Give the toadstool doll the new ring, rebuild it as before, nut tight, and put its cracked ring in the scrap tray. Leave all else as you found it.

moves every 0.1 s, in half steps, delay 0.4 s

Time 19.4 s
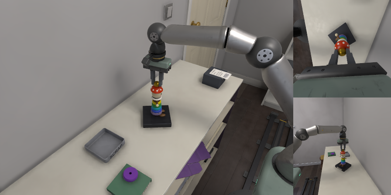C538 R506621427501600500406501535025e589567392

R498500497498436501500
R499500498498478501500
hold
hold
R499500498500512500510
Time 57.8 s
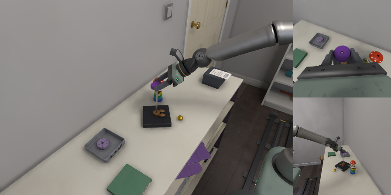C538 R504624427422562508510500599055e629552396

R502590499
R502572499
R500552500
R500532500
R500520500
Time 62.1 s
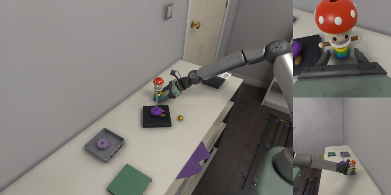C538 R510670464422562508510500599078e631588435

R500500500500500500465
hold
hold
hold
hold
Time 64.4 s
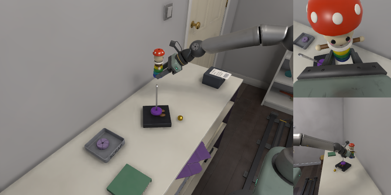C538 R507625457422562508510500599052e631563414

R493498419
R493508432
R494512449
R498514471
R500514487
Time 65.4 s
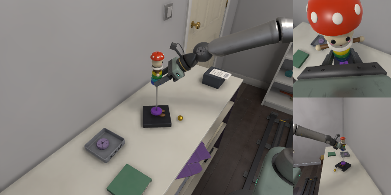C538 R504617427422562508510500599052e631551394

R500504500
R500510500
R500514500
R500516500
R500526500
R502540499
R502554499
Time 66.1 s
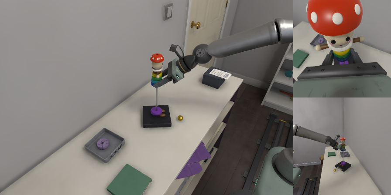C538 R504619427422562508510500599052e631551395

R500564500
R500572500
R500570500
R500570500
R502570499
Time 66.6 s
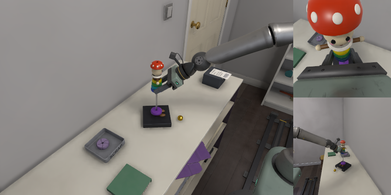C538 R504628427422562508510500599052e629554399

R502564499
R500554500
R500536500
R500520500
R500508500
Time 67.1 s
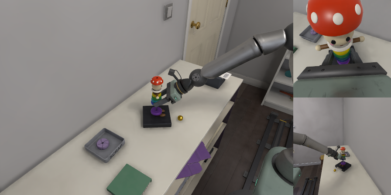C538 R504648427422562508510500599052e624562410

R500504500500500500526
hold
hold
hold
hold
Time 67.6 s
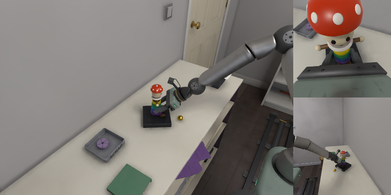C538 R504657427422562508510500599052e622566415

hold
R512500499
R528500496500500497500
R552496495499500493500
R569496492500500490500
R574498494501496484500
R562502495504492476500
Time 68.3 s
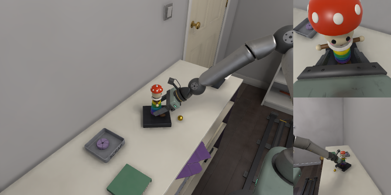C538 R505658427422562508510500599078e622566415

R545506496506490472500
R529510495508486471500
R522512498508486468500
R520510497508486468470
R518508497507484469500
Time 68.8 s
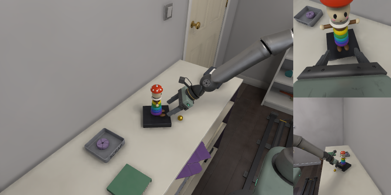C538 R522657425430571507507497600078e631558407

R518510501505484471500
R519510498504484469500
R519510498504482469500
R519510498504482469500
R519510498502482470500
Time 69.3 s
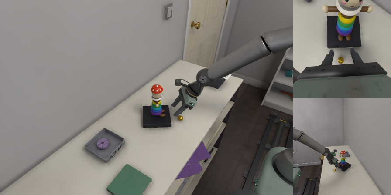C538 R528660424452587505492490599048e623553395

R519508498502482470500
R520510500499484470500
R516510498499484473500
R514508499498486478500
R509504498499492486500
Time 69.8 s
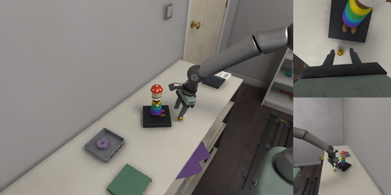C538 R534662424478598502472492596048e616554394

hold
hold
hold
R497508500
R497516500
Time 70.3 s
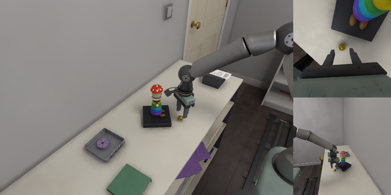C538 R538664424500600500459500591048e610558397

R497528500
R497536500
R497532500
R500520500
R500510500
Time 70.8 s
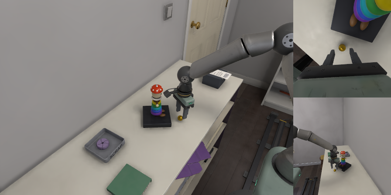C538 R537666423500600500459500591048e609559397

hold
R500500500
R500498500500500500466
hold
R500500500
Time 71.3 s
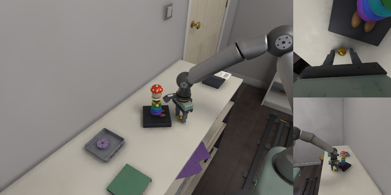C538 R537673423500600500459500591048e606561399

hold
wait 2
R500488500500496500500
R500472500500492500500
R500448500500486500500
R501428502500478500500
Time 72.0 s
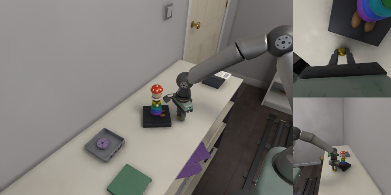C538 R537673423500600500459500591025e606561399

R500410500500472500500
R500400500500470500500
R500396500500470500500
R500398500500470500500
R500398500500470500500
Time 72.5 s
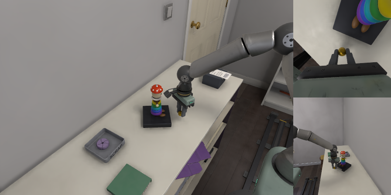C538 R537662423500600500449500586025e610558397

R498398501499470498500
R488406501499468498500
R477422503500468500500
R462444504500470500500
R448466505500472500500
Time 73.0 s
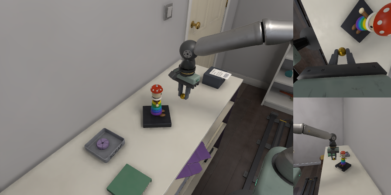C538 R537634423500600501427499568025e618552390

R428488508500470500500
R413500509500468500500
R409506510500470500500
R419506510501474502500
R442504507501482502500
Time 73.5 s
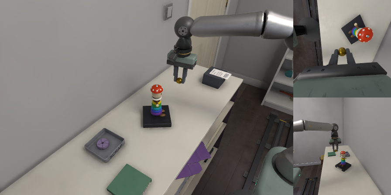C538 R529615424500600500410500544025e614554392

R465502504501488502500
R486500501
hold
hold
R499498498500454500500
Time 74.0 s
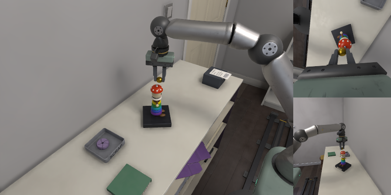C538 R509616426500600500402500521025e593569399

R499498498500406500500
R500500500499392498500
R501502502499400498500
R500510503500438500500
R501518502500478500500
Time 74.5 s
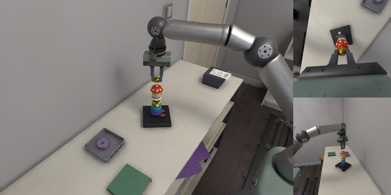C538 R506616426500600500400500503025e592571400

R500520500
R500518500
R500514500
R498510501
hold
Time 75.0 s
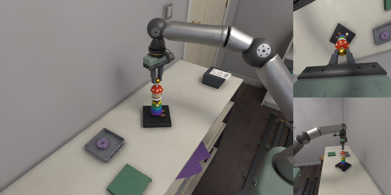C538 R506618427500600500421500439025e592573403

hold
R500502500500542500500
R500502500500586500500e502492493
R500502500500602500500
R500502500500602500500
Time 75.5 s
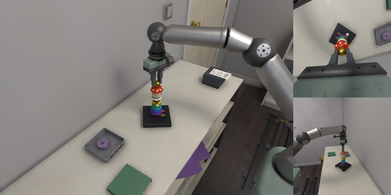C538 R506621427500600500421500439025e592573404

R499502498500602500500
R499502498500602500500
R499500498500602500500
R499500498500602500500
R499500498500602500500
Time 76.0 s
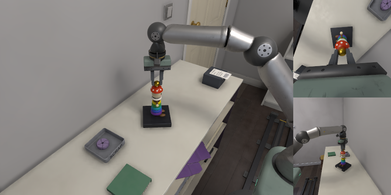C538 R506621427500600500400500505025e592571401

R499500498500602500500
R499500498500602500500
R499500498500602500500
R497500500500602500500e494500489
R497500500500602500500
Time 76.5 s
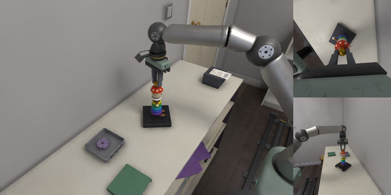C538 R506621427500600500448500585025e591568396

R497500500500602500500
R497500500500602500500
R497500500500602500500
R497500500500602500500
R497500500500602500500
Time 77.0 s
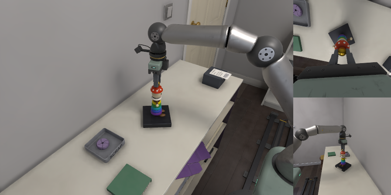C538 R506621426500600500541500591025e590567392

R497500500500602500500
R497500500500602500500
R498500501500602500500
R498500501500604500500
R498500501500602500500
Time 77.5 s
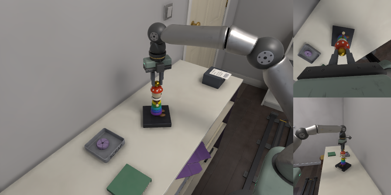C538 R506621426500600500598500518025e588566388

R498500501500602500500
R498500501500602500500e494502495
R498500501500602500500
R498500501500596500500
R500500500500560500500
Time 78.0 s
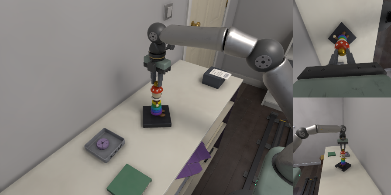C538 R506621426500600500576500436025e586566384

hold
hold
hold
R500500500499488498510
R500500500499472498508
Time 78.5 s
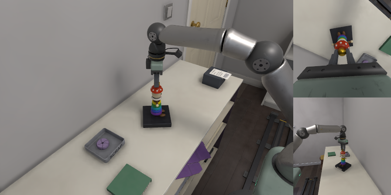C538 R506621427500600500494500400025e584566381

R500500500500438500500
R500500500498406501500
R500500500500394500500
R500500500500390500500
R500500500500390500500
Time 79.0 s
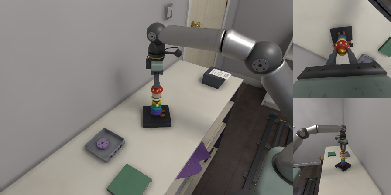C538 R506621427501600500503500400033e584567382

R501500502500390500500
R500500500500390500500
R500500500500390500500
R500500500500390500500
R500500500500390500500
